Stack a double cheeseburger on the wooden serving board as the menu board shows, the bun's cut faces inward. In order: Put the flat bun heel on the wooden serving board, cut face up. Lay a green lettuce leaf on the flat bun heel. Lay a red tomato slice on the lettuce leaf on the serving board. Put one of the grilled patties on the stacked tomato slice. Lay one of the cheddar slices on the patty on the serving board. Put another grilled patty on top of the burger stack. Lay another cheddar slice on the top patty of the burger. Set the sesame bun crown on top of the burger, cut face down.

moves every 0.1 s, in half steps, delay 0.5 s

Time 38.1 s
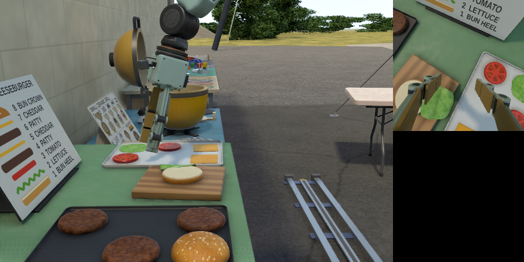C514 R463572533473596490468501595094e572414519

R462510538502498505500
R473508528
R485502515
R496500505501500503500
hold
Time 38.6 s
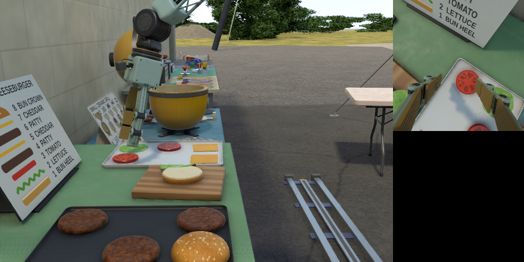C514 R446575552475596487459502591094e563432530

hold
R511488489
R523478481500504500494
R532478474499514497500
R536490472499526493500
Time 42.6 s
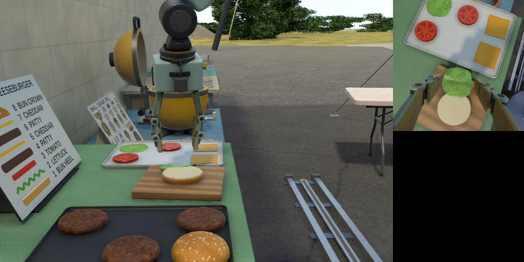C514 R487572521496598522598500519088e574407496

R498526499
R501512498499500502500
R501506498499500502490
R500506500502500501490
R500506500502500501490
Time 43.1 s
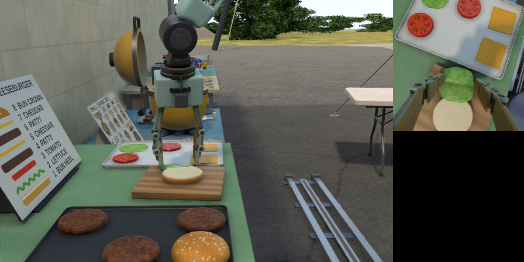C514 R487583522496598522598499519088e570413497

R501504498504500502500
R501506498504500502490
R499506497504500500490
R500506500504500500490
R500506500504500502490
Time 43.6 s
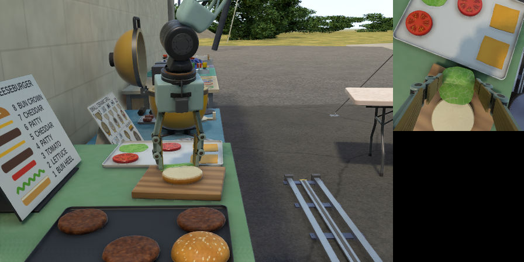C514 R487585522496597522598500519080e569414496

R502506501504500502490
R500506500504500500490
R501506498504500500490
R501506498504500502490
R500506500502500501490
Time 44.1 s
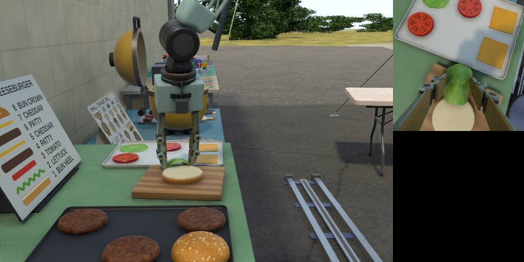C514 R487584521495597525598500519061e569414495

R500508500503500499490
R500506500504500500490
R503508499504500502490
R502508501504500502490
R502508501504502500490
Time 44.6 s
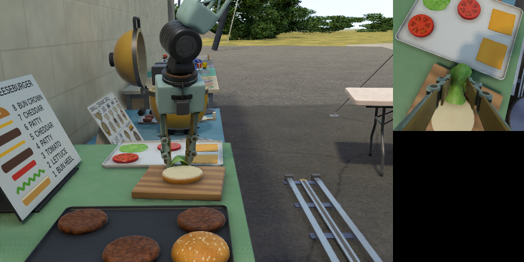C514 R487584521494596528598500519037e568414493

R500506500504500500491
R500506500
hold
hold
hold
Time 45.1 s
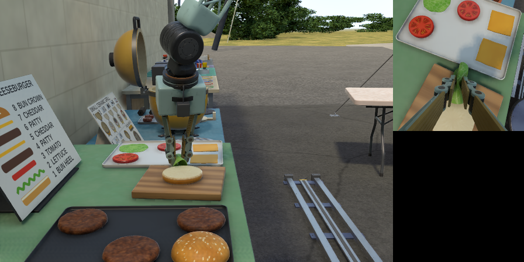C514 R487585521494595531598500518015e568414492

R500486500
R502466496500494500500
R504454486498482499500
R504456474498472499500
R507468468498468499500
R508476466498466499500
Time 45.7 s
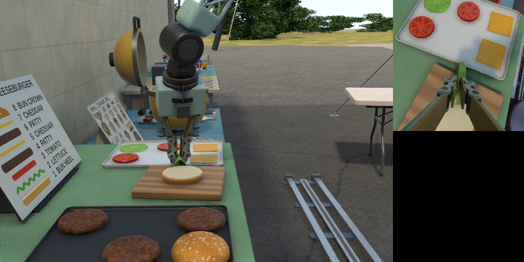C514 R487584521494595532598500519008e569413491

R509484467498466499500
R508486464498466499500
R509486463500468500500
R508490460500468500500
R511496457500468500500
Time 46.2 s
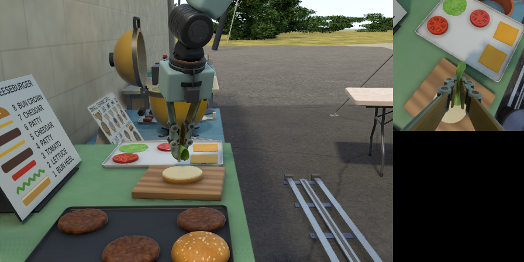C514 R488574515487595529592501540008e576405489

R511504457500470500500
R506516470500482500500
R504526486
hold
R501504498
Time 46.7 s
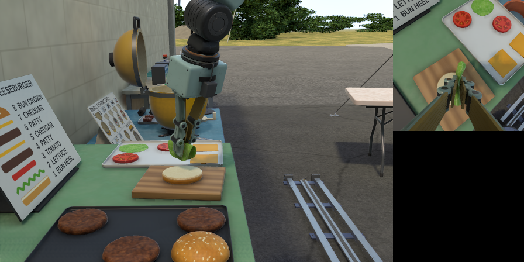C514 R491571505478595524574500567008e582399486

R500500500
hold
hold
hold
R500498500502498501518
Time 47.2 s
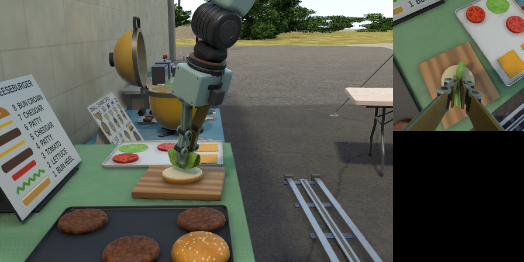C514 R492574499476595522567500575008e582399483

R501496498501498503500
R501498498
hold
hold
hold
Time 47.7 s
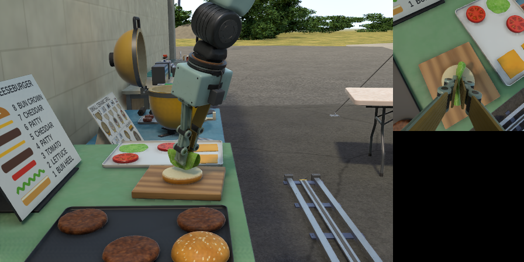C514 R492575499476594522566500575008e582399483

hold
hold
hold
hold
hold
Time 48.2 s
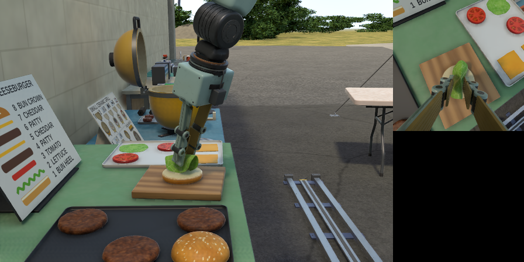C514 R492574499475594522566501575026e582398483

hold
R503512497
R507522494500500500508
R506524496
R503516499500500500522
R500508500
hold
R500500500
R498500499500500500516
hold
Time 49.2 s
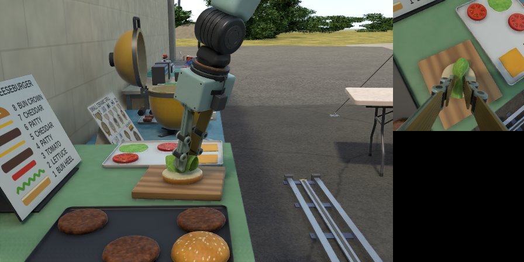C514 R493578498475594522566500575034e580401482

R500500500
hold
R500500500500500500518
R500500500
R500502500500500500527
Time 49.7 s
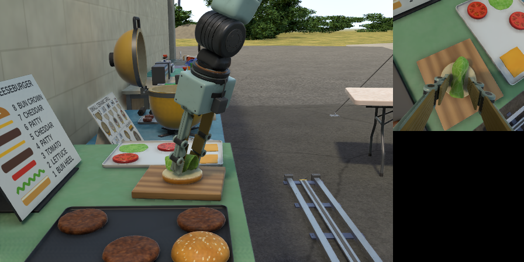C514 R493579498475594522566500575063e580401482

hold
R499500502
hold
R498498499
hold
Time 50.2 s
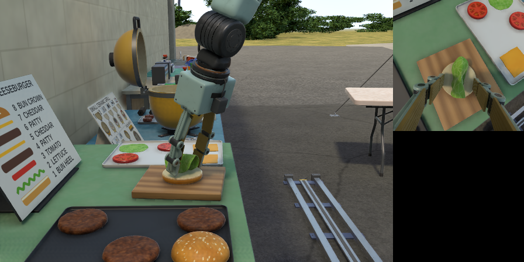C514 R493579498475594522566500575085e580401482

hold
R496494505500496500460
R491488511498492499460
R489488517498490499460
R487492516501490498460
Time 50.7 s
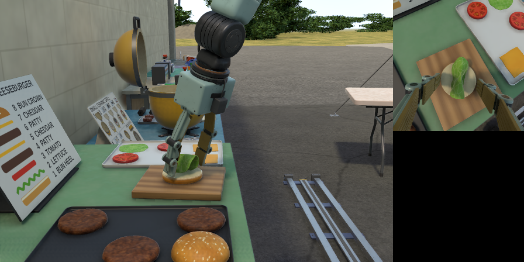C514 R493579498475594522566500575100e580401482

R492494510500494500460
R498496504500498500460
R499500502500500500462
hold
hold
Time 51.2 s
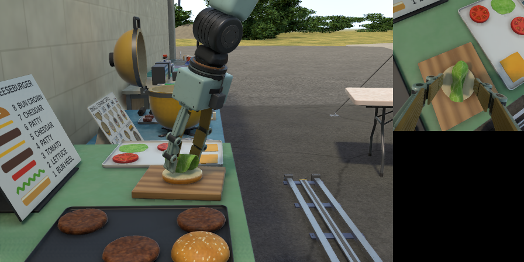C514 R491577501474595520562500579070e580400485

R500502500
hold
hold
hold
hold
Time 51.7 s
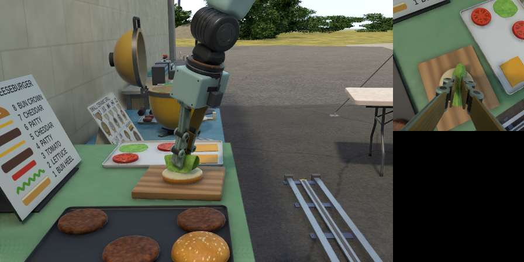C514 R490577502474595519560500580011e580400486

hold
R500490500
R501482498
R504480495
R508484492
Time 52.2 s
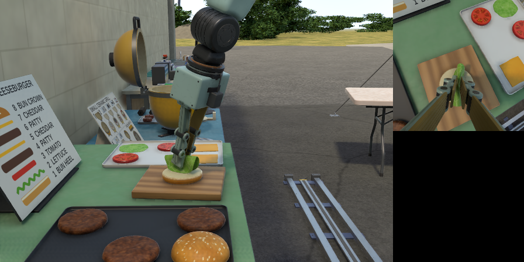C514 R490577502474595519560500580011e580401486

R508488490
R508492490
R505498493
hold
hold
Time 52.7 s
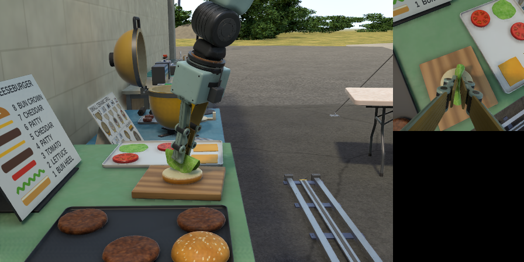C514 R491573501474595519560500580011e583398485

hold
hold
R499492502497500497500
R498484504494500493500
R498478504493500491500
R497480501491500490500
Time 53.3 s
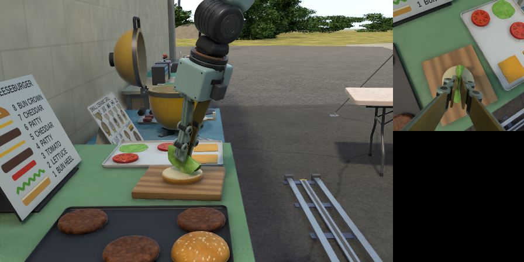C514 R492572500474595519560500580011e584397484

R498484499491500490500
R497488501493500491500
hold
R498500499
hold
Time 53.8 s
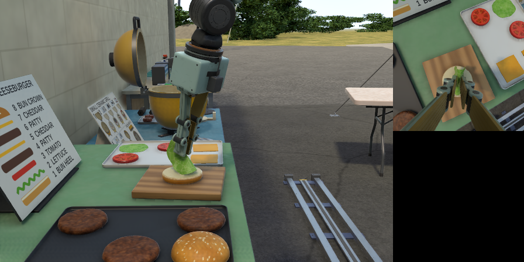C514 R492568500480597515560500580011e585396487

R500500500
hold
R500498500
R500492500
R503486499
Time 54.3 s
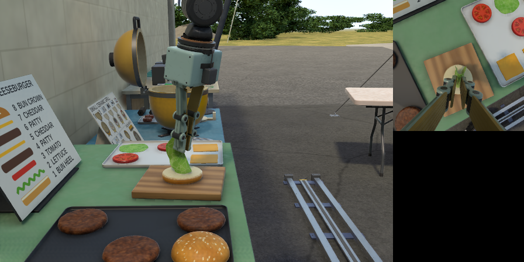C514 R491567500484598512560500580011e584396488

R509484495
R512486492
R515490489
R517496485
R517500485
R516502487
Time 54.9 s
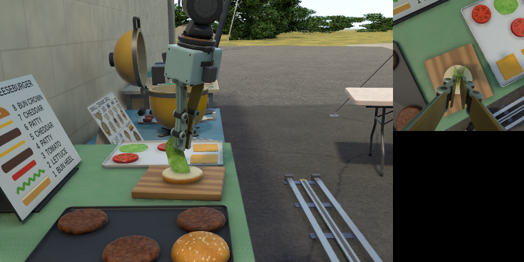C514 R492564500484598512560500580011e586395488

hold
R503500497
R500500500
hold
hold
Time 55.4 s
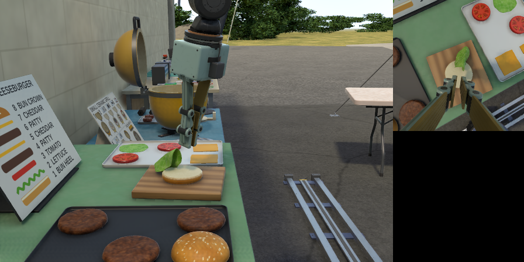C514 R496563497484598512560500580011e589392486

R486508514500504500500
R471516529500512500500
R459528541498520499500
R457532547500524500500
R459534546502522501500
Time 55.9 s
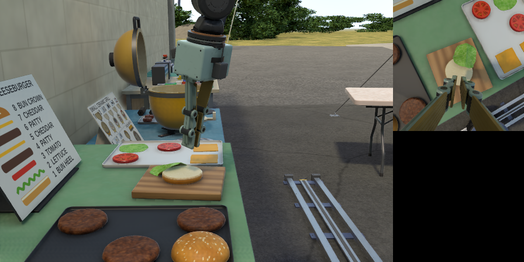C514 R497563496484598512560500580011e589392486

R466536536501520503500
R476534527501516503500
R486534518501510503500
R492530508
R499524502
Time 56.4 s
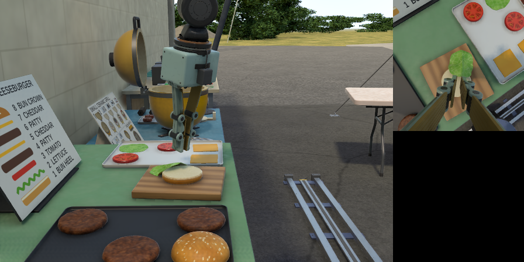C514 R488569505487598514572500570011e579402491

R500522500
R500516500
R501508498
R502504496
R504502495
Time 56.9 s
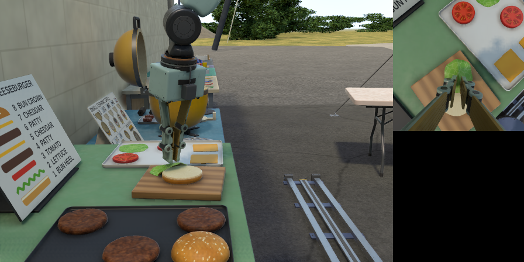C514 R483578511488598515579500562011e573409493

R508502492
R510500487
R511500485
R512500486
R512500486
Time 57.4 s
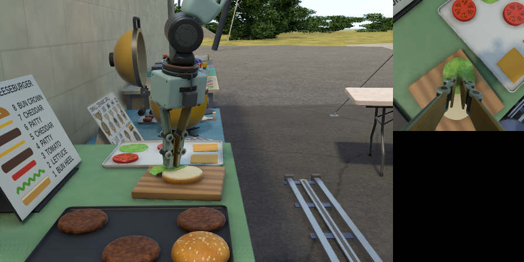C514 R483581510487598515579501562011e572410493

R511502485
R511502485
R510502487
R509500489
hold
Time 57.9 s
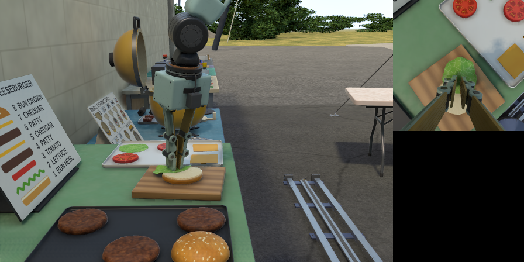C514 R486581507487598515579501562011e573408490

hold
hold
hold
R504500495
R508500492
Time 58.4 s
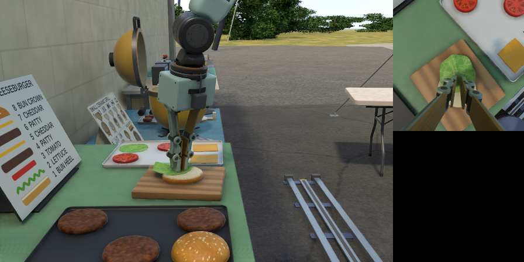C514 R489581503487598515578501562011e574407489

R511498489
R514500488
R514500486
R514500486
R515500485
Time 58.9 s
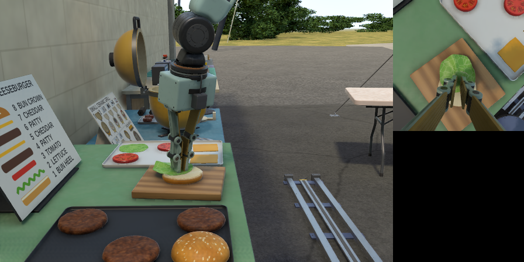C514 R489581503487598515579501562011e575406488

R515500485
R512500486
R511500489
R508498492
R506494496
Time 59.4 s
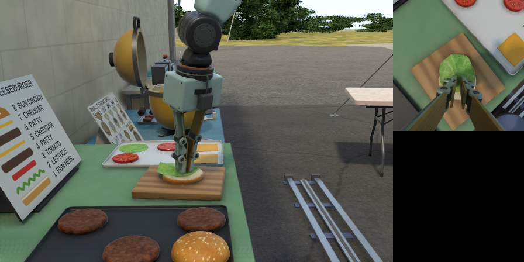C514 R493581499487598515578501562011e576404486

R503486499
R500480500
R500484500
hold
hold
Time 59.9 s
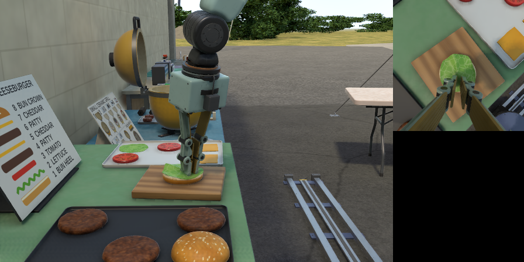C514 R496580496487598515578501562011e578403484

hold
R491488511
R477476525500500500540
R460478544500490500540
R448490558498478499540
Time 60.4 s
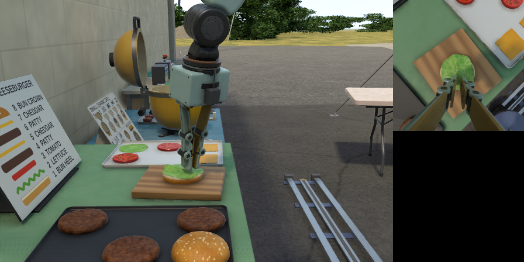C514 R496577496487598515578501562011e579401484

R444498561498470499540
R448498558497466501540
R453500552498464504540
R455500551498464504540
R459500546498464504534
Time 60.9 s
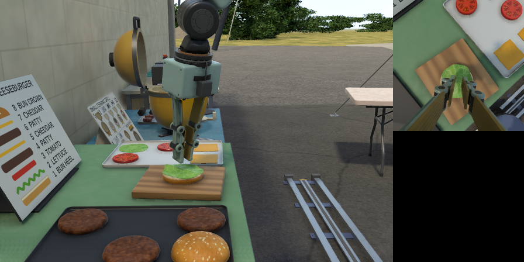C514 R490573503487598514575500566025e579401488

R460502544500464504500
R461502542500464506500
R463500543500464506500
R463502543500464506500
R461502542500464506500
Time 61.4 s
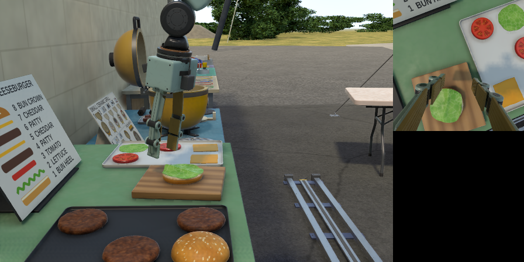C514 R475573519484599506547502589089e574408502

R461502542501464507500
R462502545501466507500
R460504544501466509500
R459504548501464509500
R456506549501464509500
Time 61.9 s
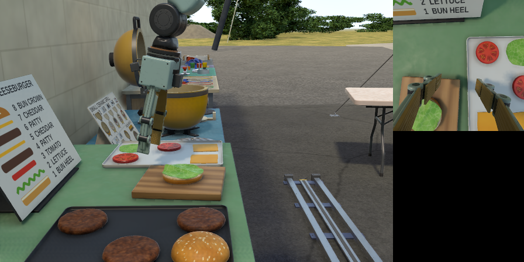C514 R465573531480598499513504599095e570415513

R453506552502466510500
R455506551502470510500
R457506547501474509500
R463508541501484507500
R472506530500492506500
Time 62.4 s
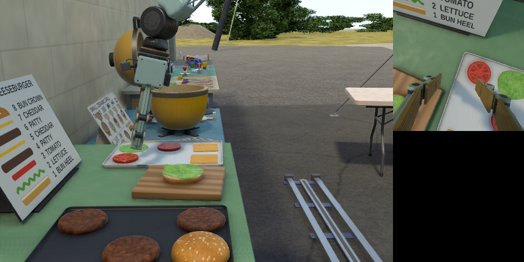C514 R453574543476597492478503598095e566424524

R486502514500498504500
R495500507
hold
hold
R501520498
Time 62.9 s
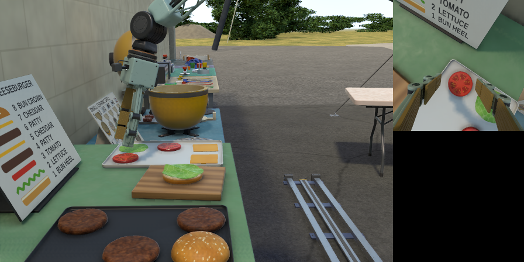C514 R443576555474596487459501591095e562434532

R500540496
R499552497
R500544500
R502532501
R500526500
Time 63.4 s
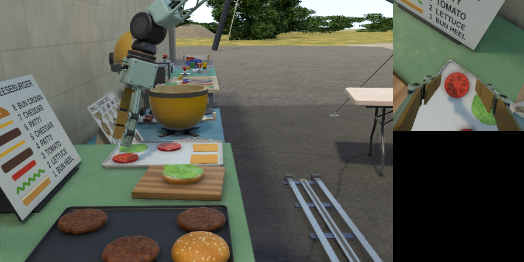C514 R442577556473595487459500591095e561436533

R500518500
R500510500500500500481
R500502500499500502500
hold
R502502501499500502500
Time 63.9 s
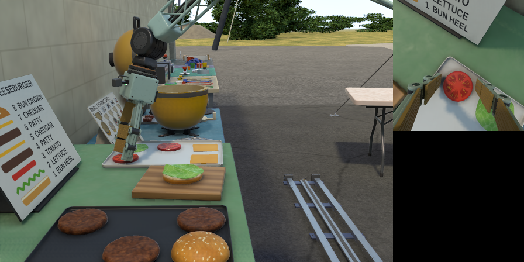C514 R442588555473595487459500591095e558441534

R502504501498500504500
hold
R502504501499500502500
hold
hold
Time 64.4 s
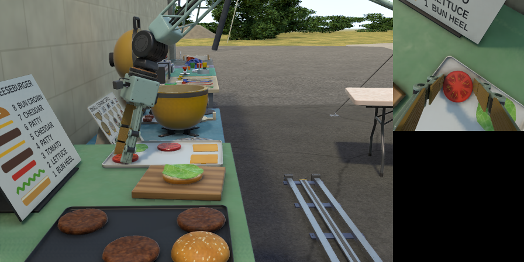C514 R442589556471595487459500591077e558442534

hold
R501484498
R502462496
R510436487
R522428474
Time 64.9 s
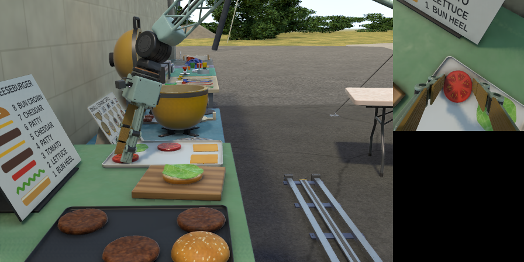C514 R442589556469594486459500591076e559441535

R541438454
R554458438
R562478428499498497500
R564490425499496497500
R565496423
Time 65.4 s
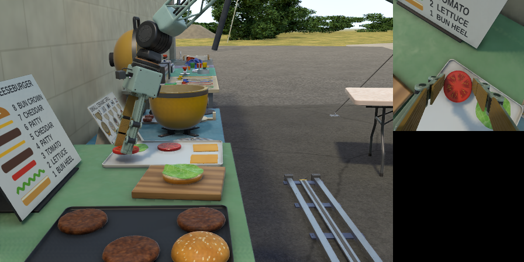C514 R445577553469594486459500591076e563432532

R565496423
R566496424
R566498424497496497500
R565498423
R564500425498496495500
